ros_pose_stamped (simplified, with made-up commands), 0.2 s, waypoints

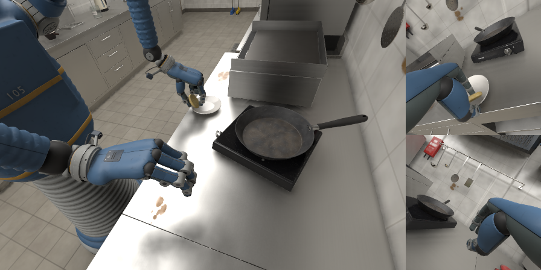R 773 -61 176, 59 17 -79, 76 23 61, 30, tips 26 46 198, 37 102 199, 8 103 199, -22 104 194. L 593 450 36, 8 2 -100, -96 -27 -9, 18, tips 27 -43 197, 28 -103 199, 11 -72 101, -19 -69 90. Camera 972 -291 640, -31 63 -72, 93 35 -10
right_pose: {position: {x: 0.7733, y: -0.0606, z: 0.1761}, orientation: {x: 0.566, y: 0.758, z: 0.259, w: 0.196}}
right_gripper: {position: 0.0304}
right_thumb: {thumb_x: 0.0262, thumb_y: 0.0463, thumb_z: 0.1977}
right_index: {index_x: 0.0367, index_y: 0.1025, index_z: 0.1993}
right_middle: {middle_x: 0.0075, middle_y: 0.1027, middle_z: 0.1995}
right_ring: {ring_x: -0.0222, ring_y: 0.1036, ring_z: 0.1938}
left_pose: {position: {x: 0.5928, y: 0.4496, z: 0.0361}, orientation: {x: -0.796, y: 0.603, z: -0.026, w: 0.034}}
left_gripper: {position: 0.0180}
left_thumb: {thumb_x: 0.0270, thumb_y: -0.0434, thumb_z: 0.1972}
left_index: {index_x: 0.0284, index_y: -0.1026, index_z: 0.1990}
left_middle: {middle_x: 0.0107, middle_y: -0.0720, middle_z: 0.1012}
left_ring: {ring_x: -0.0190, ring_y: -0.0687, ring_z: 0.0905}

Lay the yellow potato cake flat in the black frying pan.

right_pose: {position: {x: 0.7734, y: -0.0606, z: 0.1760}, orientation: {x: 0.566, y: 0.758, z: 0.259, w: 0.196}}
right_gripper: {position: 0.0303}
right_thumb: {thumb_x: 0.0264, thumb_y: 0.0459, thumb_z: 0.1978}
right_middle: {middle_x: 0.0076, middle_y: 0.1028, middle_z: 0.1995}
right_ring: {ring_x: -0.0222, ring_y: 0.1032, ring_z: 0.1937}
left_pose: {position: {x: 0.5930, y: 0.4496, z: 0.0380}, orientation: {x: -0.796, y: 0.603, z: -0.028, w: 0.035}}
left_gripper: {position: 0.0163}
left_thumb: {thumb_x: 0.0270, thumb_y: -0.0452, thumb_z: 0.1970}
left_index: {index_x: 0.0286, index_y: -0.1014, index_z: 0.1989}
left_middle: {middle_x: 0.0106, middle_y: -0.0721, middle_z: 0.1012}
left_ring: {ring_x: -0.0187, ring_y: -0.0683, ring_z: 0.0908}
